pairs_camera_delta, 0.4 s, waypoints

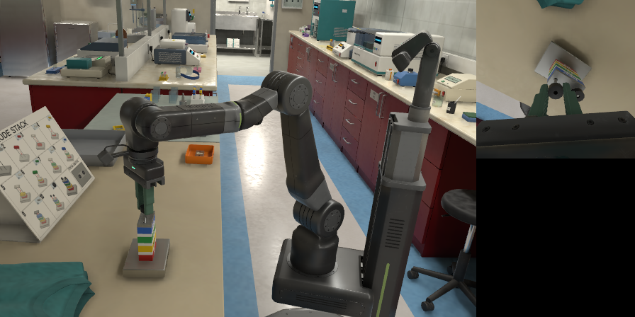R -221 115 1022, -4 93 37, -65 -30 70, 23. Base. Camera 664, 4 -93 -37

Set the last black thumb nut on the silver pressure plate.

position x=-2 y=+6 z=+0 rotation rx=+0.0 ry=-0.1 rz=+0.3 grip=-6 | base forward=+0 left=-1 turn_left=+0.0
